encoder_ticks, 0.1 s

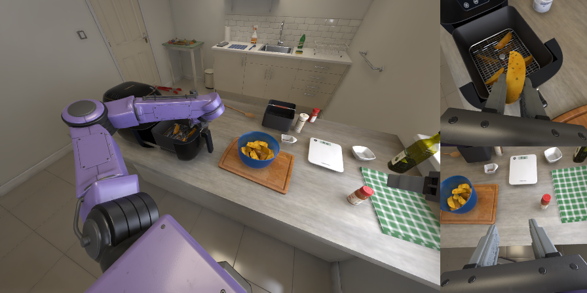R joints 106 63 108 125 58 99 12, 481 -167 371, 60 24 -76, 37 -93 0, 50. L joints 141 73 39 114 20 124 54, 474 487 226, 15 66 -74, 91 -38 -15, 25. Torso joints 827. Base. Head 38 46. Camera 113 50 644, 54 43 -72, 62 -78 0
3255,2766,3280,3469,2707,3173,2189,50,3656,2873,2496,3349,2270,3464,2664,25,827,0,0,2048,2484,2571

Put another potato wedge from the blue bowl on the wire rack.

3255,2765,3280,3469,2706,3174,2190,50,3674,2903,2465,3307,2227,3505,2693,23,827,0,0,2048,2483,2571
